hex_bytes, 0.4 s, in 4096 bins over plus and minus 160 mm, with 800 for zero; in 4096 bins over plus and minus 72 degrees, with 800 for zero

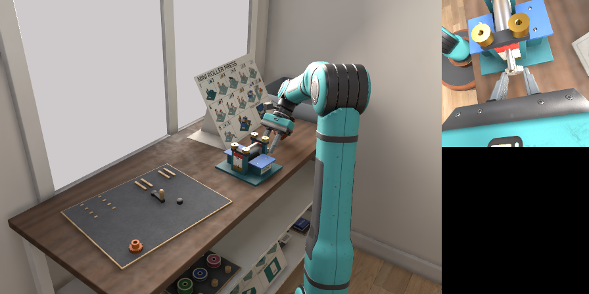R 178 697 1293, -41 78 -48, -76 0 65, 32. Camera 740, 1 47 88, 100 -2 0

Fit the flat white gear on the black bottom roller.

88680886C800800800FFF
